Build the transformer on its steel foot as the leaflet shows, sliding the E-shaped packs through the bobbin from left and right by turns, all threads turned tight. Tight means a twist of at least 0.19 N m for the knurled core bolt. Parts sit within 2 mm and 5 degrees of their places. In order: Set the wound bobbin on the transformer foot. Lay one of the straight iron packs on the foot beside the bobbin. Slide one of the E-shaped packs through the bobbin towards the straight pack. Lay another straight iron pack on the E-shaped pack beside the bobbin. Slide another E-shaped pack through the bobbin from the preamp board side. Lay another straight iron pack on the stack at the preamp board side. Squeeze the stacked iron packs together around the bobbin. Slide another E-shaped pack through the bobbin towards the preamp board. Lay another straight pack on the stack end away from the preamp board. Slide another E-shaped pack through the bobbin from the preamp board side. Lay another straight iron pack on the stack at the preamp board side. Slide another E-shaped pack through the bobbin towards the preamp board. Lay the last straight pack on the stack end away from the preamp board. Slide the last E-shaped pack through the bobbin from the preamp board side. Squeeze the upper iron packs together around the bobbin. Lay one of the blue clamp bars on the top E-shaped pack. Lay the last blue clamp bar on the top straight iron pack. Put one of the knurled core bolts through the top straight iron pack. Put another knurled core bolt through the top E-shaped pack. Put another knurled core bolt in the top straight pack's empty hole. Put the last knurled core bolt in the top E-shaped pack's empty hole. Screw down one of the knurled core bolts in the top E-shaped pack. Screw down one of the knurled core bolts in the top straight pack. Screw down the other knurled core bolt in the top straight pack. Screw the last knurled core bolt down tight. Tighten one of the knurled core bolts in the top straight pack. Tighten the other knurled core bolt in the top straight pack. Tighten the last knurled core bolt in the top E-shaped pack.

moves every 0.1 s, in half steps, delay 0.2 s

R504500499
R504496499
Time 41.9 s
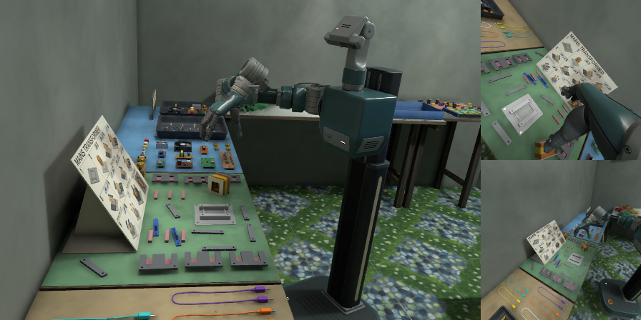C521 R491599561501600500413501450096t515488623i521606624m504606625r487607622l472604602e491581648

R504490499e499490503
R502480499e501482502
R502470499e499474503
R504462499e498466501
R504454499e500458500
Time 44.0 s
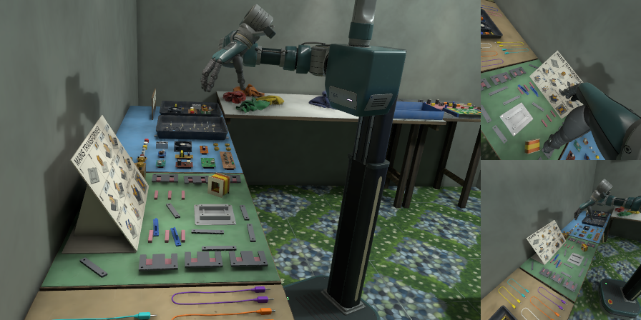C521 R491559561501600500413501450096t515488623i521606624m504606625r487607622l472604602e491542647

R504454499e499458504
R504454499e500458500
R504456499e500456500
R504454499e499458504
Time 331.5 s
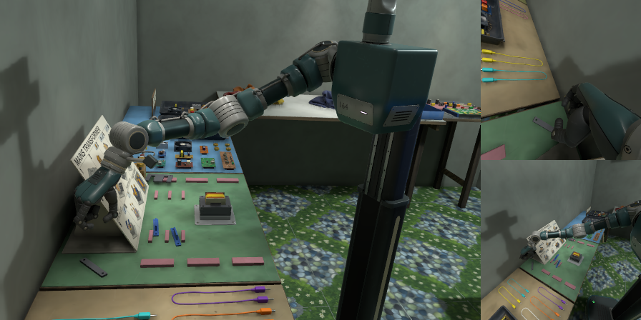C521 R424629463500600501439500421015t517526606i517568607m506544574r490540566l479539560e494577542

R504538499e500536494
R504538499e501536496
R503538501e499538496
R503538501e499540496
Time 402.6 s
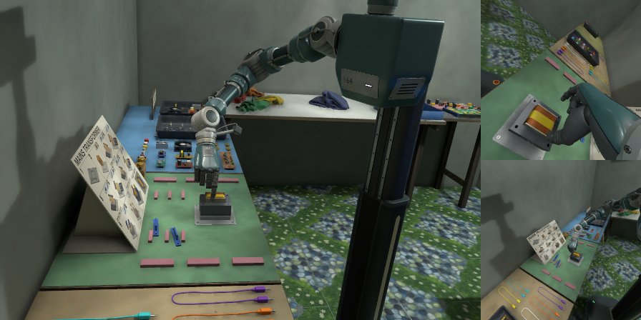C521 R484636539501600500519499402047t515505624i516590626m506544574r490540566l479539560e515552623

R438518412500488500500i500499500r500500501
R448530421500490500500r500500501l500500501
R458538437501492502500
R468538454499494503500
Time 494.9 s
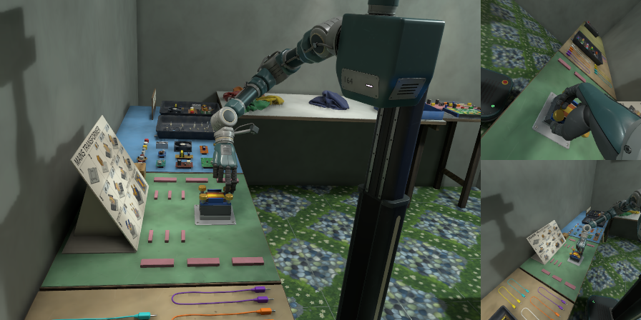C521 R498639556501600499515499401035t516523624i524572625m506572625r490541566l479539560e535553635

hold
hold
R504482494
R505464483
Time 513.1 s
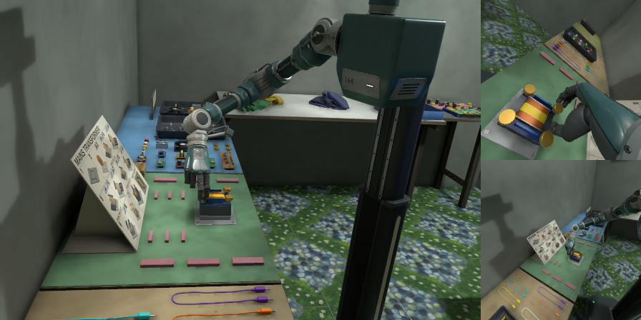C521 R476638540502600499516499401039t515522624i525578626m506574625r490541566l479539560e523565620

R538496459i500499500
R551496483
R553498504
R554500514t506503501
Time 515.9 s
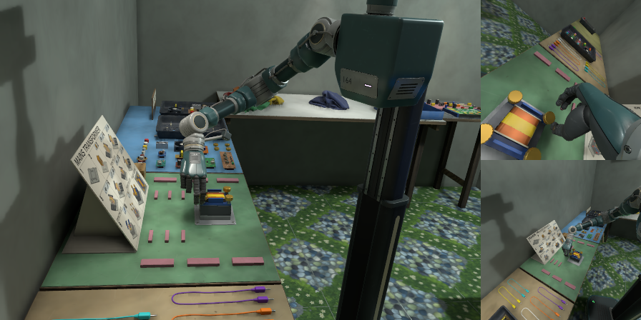C521 R477638533501600500515500401035t512521624i524571625m506571625r490541566l479539560e521569615

R541500536t509507500
R511498553t504505500
R476500539t500501500
R449500512
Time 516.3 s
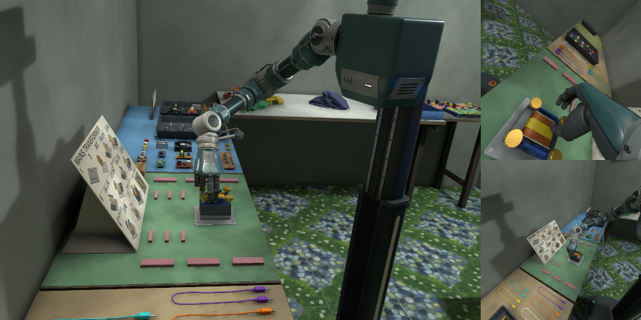C521 R486638539501600500515500401036t516521624i524572626m506572626r490541566l479539560e525565622

R435500492
R433500484m498493498
R466500464i498495499m499494498
R508500446i499495499m500499500
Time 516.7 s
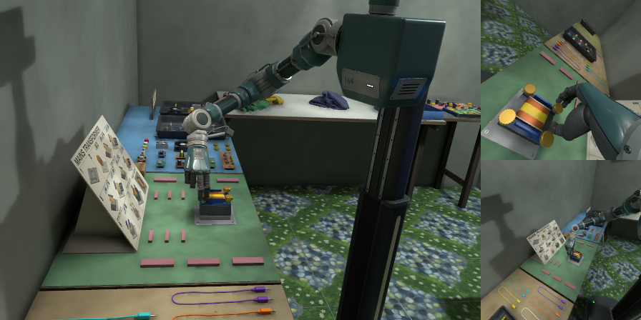C521 R476638540502600499516499401039t515522624i525578626m506574626r490541566l479539560e523565620

R541498460
R552496485i501500500
R553498504i500501500
R554500514t506503500e516478532
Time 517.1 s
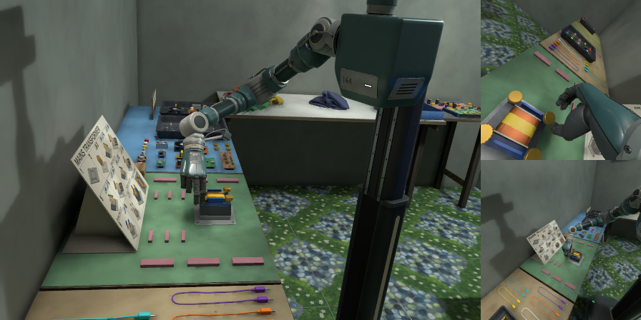C521 R477638533501600500515500401036t512520624i524571625m506572625r490541566l479539560e521569615

R541500536t509508500
R511498553
R476500539t500501500
R449502512
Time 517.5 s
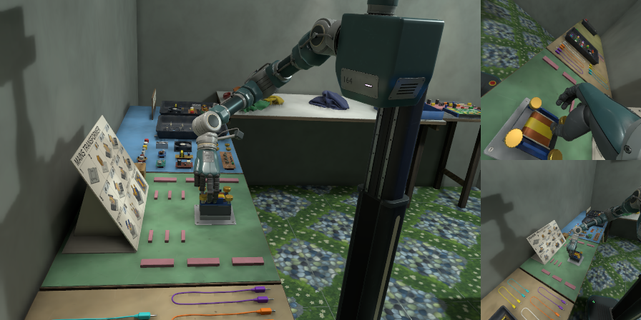C521 R486638538501600500515500401035t516522624i524572625m506572626r490541566l479539560e524564622

R433498492
R435500485m498492498
R466500465i499495499m499494498
R508500446i499495500m500499500
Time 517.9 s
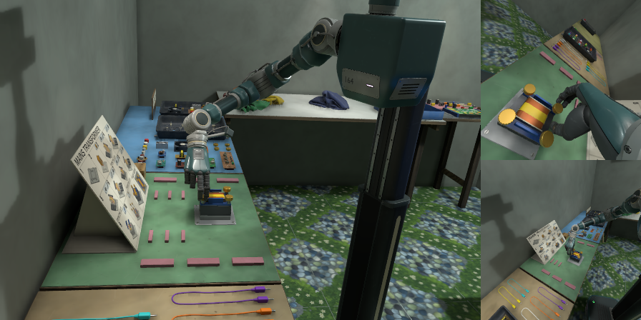C521 R476638540502600499516499401039t515522624i525578626m506574626r490541566l479539560e522565620

R540496458
R551496483m500501500
R555500506i500500499
R555500510i500501500
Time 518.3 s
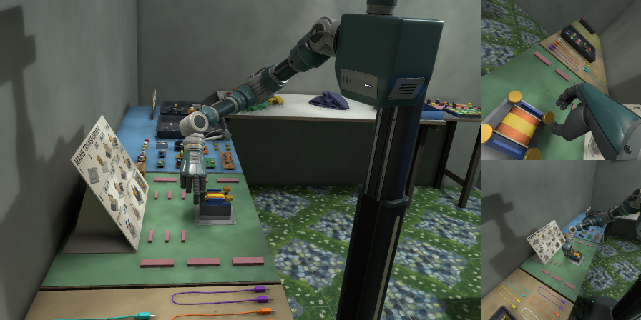C521 R477638533501600500515500401035t512521624i523571626m506571625r490541566l479539560e520568615

R540500505t510507500
Rt505506499
R501500497t501501500
Rt499500500
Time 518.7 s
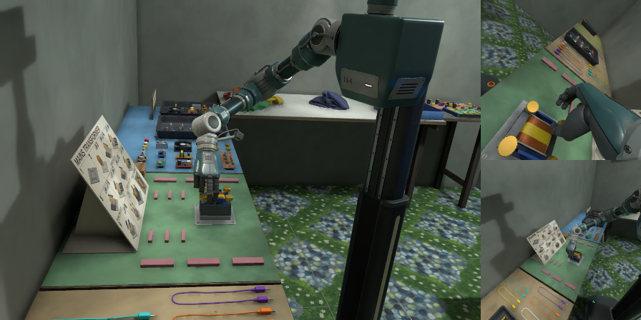C521 R486638534501600500515499401036t516521624i523572626m506572625r490541566l479539560e524566620

Rt498499500
hold
R503498501
hold
R503500501
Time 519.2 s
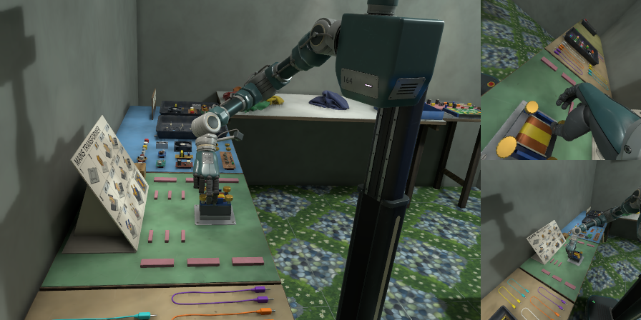C521 R486638534501600500515499401035t515522624i523572626m506572625r490541566l479539560e524566620

hold
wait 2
R503498531
R500498558
R477498542
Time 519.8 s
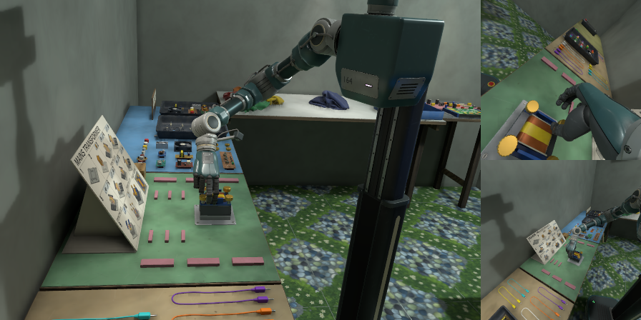C521 R486638535501600499515499401035t515522624i523572626m506572625r490541566l479539560e524566620

R453500511
R435498490
R432500482m498491499
R462500465i499495499m499492499
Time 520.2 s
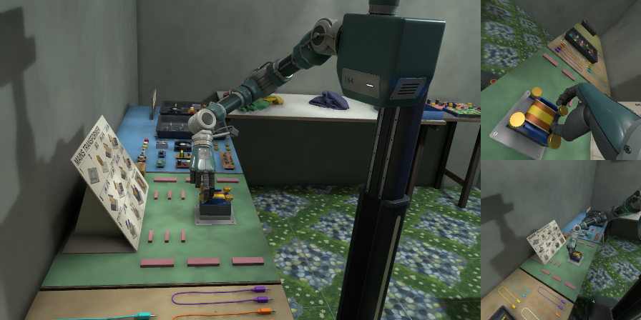C521 R480638541502600499516499401040t515522624i524573626m507581626r490541566l479539560e524563622

R506500447i499493499m500498500
R540498458i500498499m500501500
R551496483
R555498504i500501500
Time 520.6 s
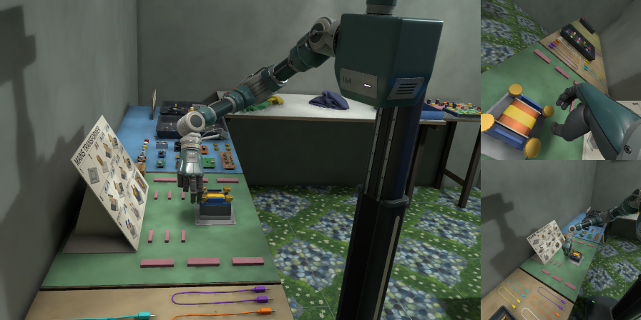C521 R474639535502600500515499401034t515522624i524572625m506570625r490541566l479539560e520568615

R553500513t505503500
R538500535t508507500
R512498555t503504500
R476500540t500501500
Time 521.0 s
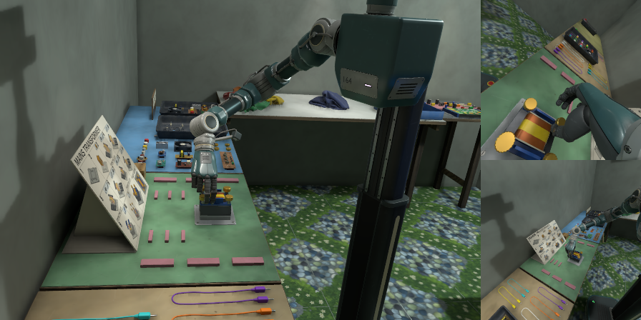C521 R485638535501600500515499401037t514520624i524572625m506572625r490541566l479539560e523566620

R451500511
R433498492t499499500
R433500484m498492499
R464502464m499492499
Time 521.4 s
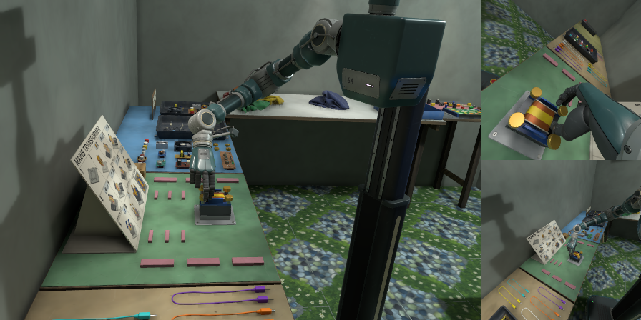C521 R480638541502600499516499401039t515522624i524573625m507580627r490541566l479539560e524563622

R506500447i499493500m500498500
R538496459i500499500
R551496483m501502500
R555500506
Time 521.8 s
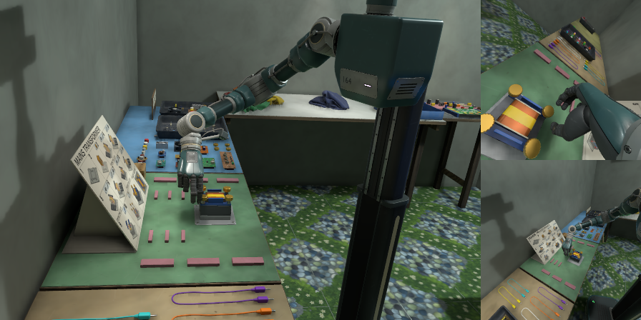C521 R475639533502600499515499401034t515521624i524571626m506571625r490541566l479539560e520568615

R554500514t505503500m500501500e516478532
R538500535t508507500
R512500555
R476500540t501501500
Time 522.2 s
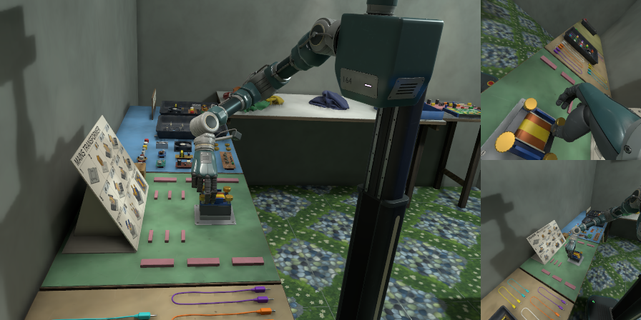C521 R485638536501600500515499401037t514520624i524572625m506572625r490541566l479539560e523566620

R449500512t499500500
R435498490
R433500484m498491498
R464500466m499493498
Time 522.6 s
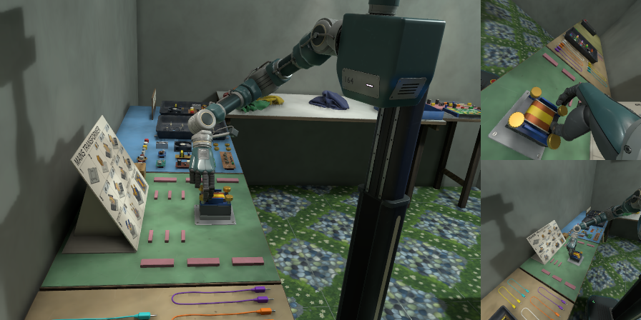C521 R480638541502600499516499401040t515522624i524573625m507580627r490541566l479539560e524563622

R507500449i498494499m500498500
R540498458i500498500m500501501
R551496483i500500501
R555498504i500501500
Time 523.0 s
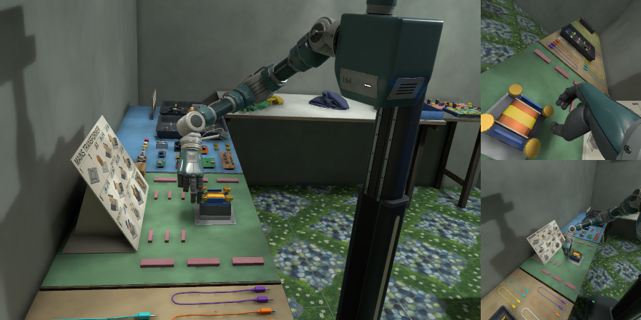C521 R475639534502600499515499401034t515522624i523572625m506571625r490541566l479539560e520568615

R554500514t506503500
R540500534t509507500
R512500555t504504500
R476500540t500501500
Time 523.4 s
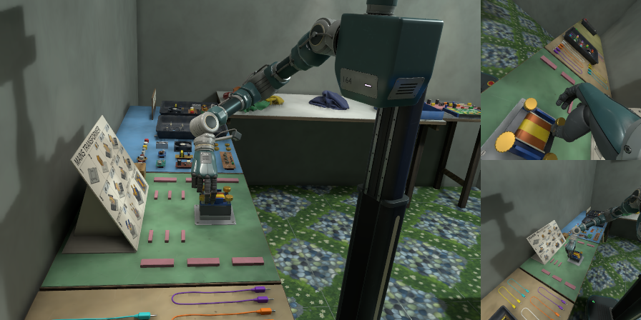C521 R484639535501600500515499401038t513519624i523572625m506572626r490541566l479539560e523566620

R449500512
R433498490t499499500
R430500483t499499500m498492498
R462500465i499496500m499491498
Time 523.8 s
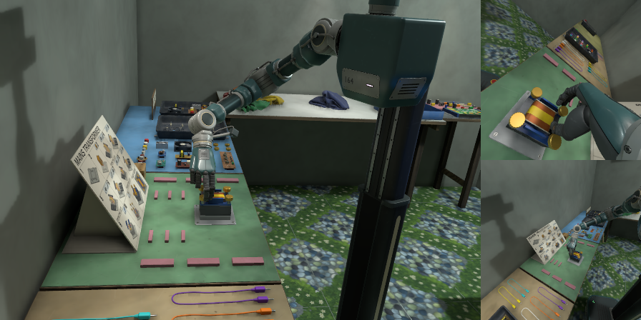C521 R480638541502600499516499401039t516522624i524573625m508580627r490541566l479539560e524563623

R506500447i499494500m500498499
R538496459i500498500m500501500
R552496485
R555500506i500501500
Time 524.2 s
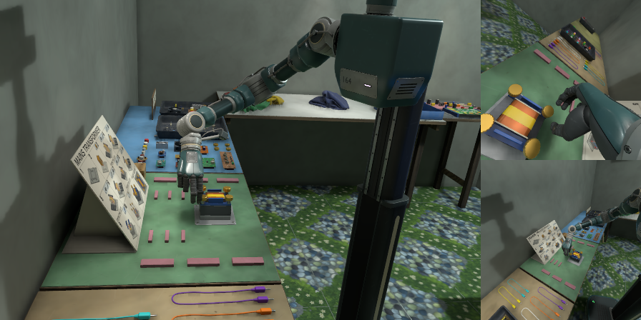C521 R475639533502600499515499401034t515522624i524572626m506571625r490541566l479539560e520568615

R556502514t506502500i500501500
R540502534t508507500
R510500556
R476500540t500501500
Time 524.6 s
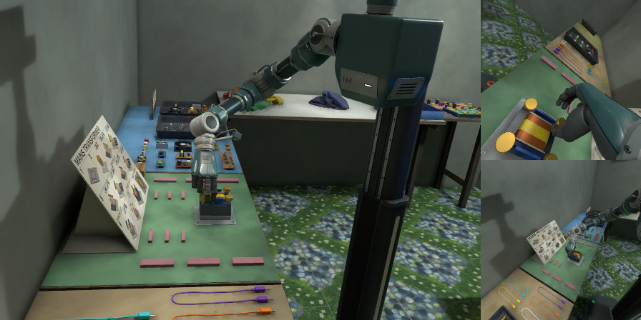C521 R485639535501600500516499401037t514520624i524572625m506572625r490541566l479539560e523566620

R448500510
R433498490
R424498483m498495499
R459500464m498491498
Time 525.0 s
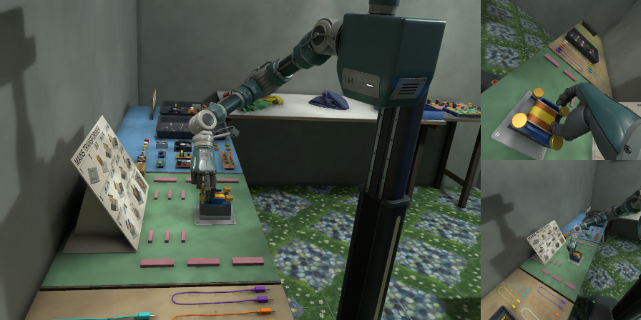C521 R481638541502600499516499401039t516522624i524572625m509580626r490541566l479539560e524563623

R504500447i498493499m500498500
R540496458i500498500e499504496
R552494485
R555498504i500501500
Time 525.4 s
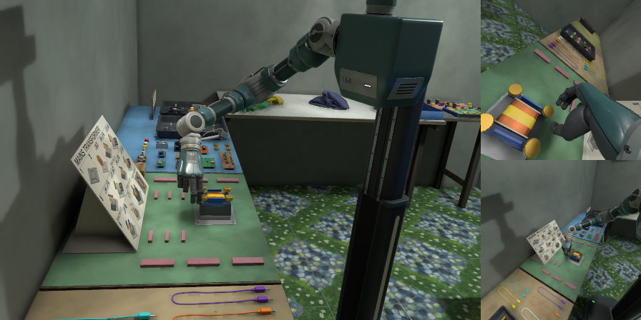C521 R475639533502600499515499401034t515522624i523571625m506571625r490541566l479539560e520568615

R555502510
R537502521t508506500
R506500528t504505500
R476500517t501501500
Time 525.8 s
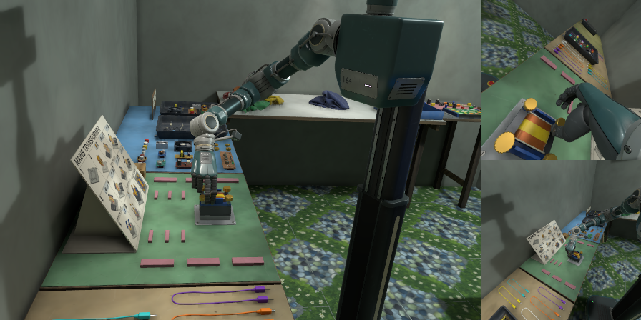C521 R485639535501600500516500401037t514520624i524572625m507572625r490541566l479539560e522565620

R463500503t499500500
R473498495
hold
hold
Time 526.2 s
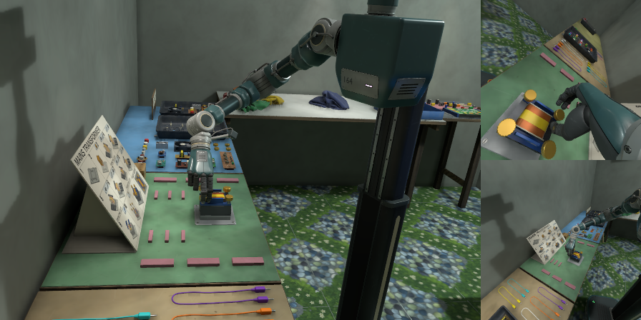C521 R480639538501600499515499401035t516522624i523572625m507572625r490541566l479539560e522564620

hold
R501480504
R500464513500502500500
R495470540
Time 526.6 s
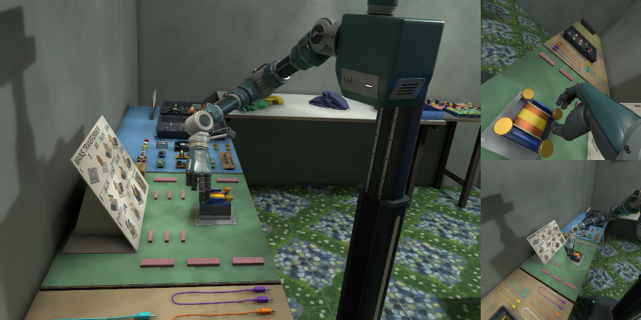C521 R480638538501600500515499401035t515522624i523572625m507572625r490541566l479539560e522565620

R492488565
R491502569
R494512555
R498520530
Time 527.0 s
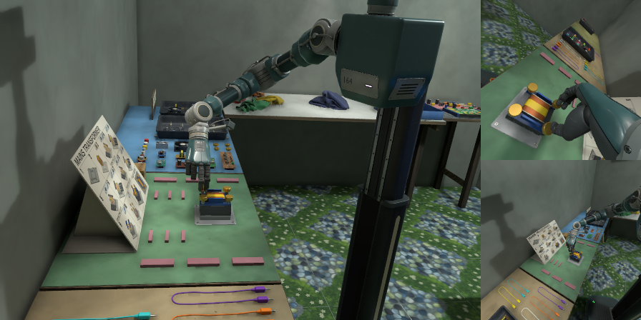C521 R478633548501600499514499401035t515522624i523572625m507572625r490541566l479539560e523558625

R502524510
R502516499
hold
hold
